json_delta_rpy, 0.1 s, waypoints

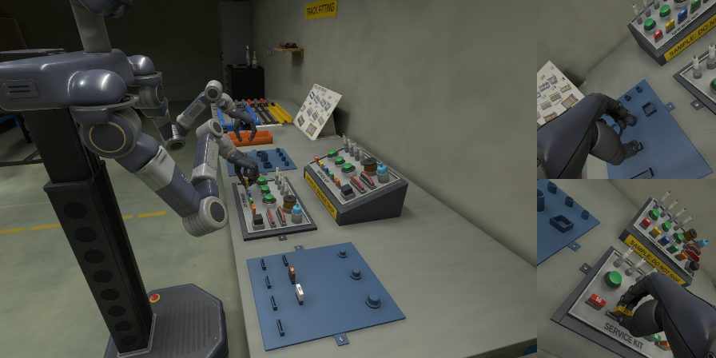R 397 56 53, 0 0 -100, 100 0 0, 4, tips 15 37 124, 24 55 126, 6 56 125, -10 42 56, -22 41 51. L 432 303 135, 0 0 -100, -100 0 0, 27, tips 15 -26 124, 24 -68 126, 6 -68 125, -10 -40 66, -21 -39 59. Base. Camera 286 -843 544, 19 86 -47, 98 -22 -1

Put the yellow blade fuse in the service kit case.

{"right": {"position": {"x": 0.5, "y": -1.3, "z": -0.5}, "rotation": {"roll": 0.2, "pitch": -0.1, "yaw": 0.1}, "grip": 0.00, "thumb": {"thumb_x": 2.1, "thumb_y": 17.2, "thumb_z": -6.5}, "index": {"index_x": -2.7, "index_y": -9.9, "index_z": -4.1}, "middle": {"middle_x": -0.8, "middle_y": -8.2, "middle_z": -3.3}, "ring": {"ring_x": -0.2, "ring_y": 0.3, "ring_z": -0.4}, "little": {"little_x": 0.4, "little_y": 0.0, "little_z": 0.0}}, "left": {"position": {"x": 0.0, "y": -0.4, "z": 0.8}, "rotation": {"roll": -0.1, "pitch": 0.0, "yaw": -0.4}, "thumb": {"thumb_x": 0.4, "thumb_y": -0.1, "thumb_z": 0.0}, "index": {"index_x": 0.0, "index_y": 0.6, "index_z": 0.0}, "middle": {"middle_x": 0.0, "middle_y": 0.2, "middle_z": -0.1}, "ring": {"ring_x": 0.0, "ring_y": -0.1, "ring_z": 0.2}, "little": {"little_x": 0.3, "little_y": -0.1, "little_z": -0.9}}, "base": {"forward": -0.3, "left": 0.3, "turn_left": 0.0}}
